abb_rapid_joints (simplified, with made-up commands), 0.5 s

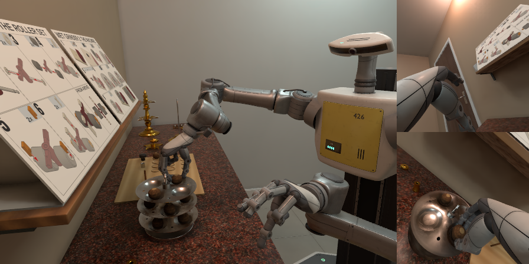R joints 87 65 -84 116 58 -79 95, 685 -235 161, 0 0 -100, 94 -34 0, 30, tips 14 25 134, 27 72 136, 7 69 135, -11 46 60. L joints 41 47 -48 115 -33 -71 94, 722 213 237, 89 2 -46, -44 -23 -87, 104, tips 9 10 133, 25 -111 135, 7 -113 136, -11 -44 71. Torso joints 579. Base. Camera 1027 575 558, -46 -85 -27, -87 49 -5
T_ROB_R: MoveAbsJ [86.5,65.4,-83.9,116.4,58.0,-78.8,95.2], v10, fine, tool0;
T_ROB_R: g_MoveTo 29.8;
T_ROB_R: Set_thumb [14.3,24.7,134.1];
T_ROB_R: Set_index [26.6,72.2,135.8];
T_ROB_R: Set_middle [6.9,69.2,135.4];
T_ROB_R: Set_ring [-10.8,46.4,60.4];
T_ROB_L: MoveAbsJ [41.1,47.0,-47.5,114.8,-33.4,-71.3,93.9], v10, fine, tool0;
T_ROB_L: g_MoveTo 103.7;
T_ROB_L: Set_thumb [8.7,10.3,132.6];
T_ROB_L: Set_index [25.4,-110.9,135.4];
T_ROB_L: Set_middle [6.5,-113.2,135.6];
T_ROB_L: Set_ring [-10.7,-43.7,71.0];
Set_torso [579.4];
Set_base [0.0,0.0,0.0];

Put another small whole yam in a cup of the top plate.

T_ROB_R: g_MoveTo 40.6;
T_ROB_R: Set_thumb [13.8,21.0,134.1];
T_ROB_R: Set_index [26.2,78.4,135.9];
T_ROB_R: Set_middle [7.0,77.3,135.4];
T_ROB_R: Set_ring [-10.8,43.8,67.1];
T_ROB_L: Set_thumb [8.6,10.3,133.1];
T_ROB_L: Set_index [26.1,-112.8,134.6];
T_ROB_L: Set_middle [6.1,-112.7,135.8];
T_ROB_L: Set_ring [-10.7,-43.6,70.8];
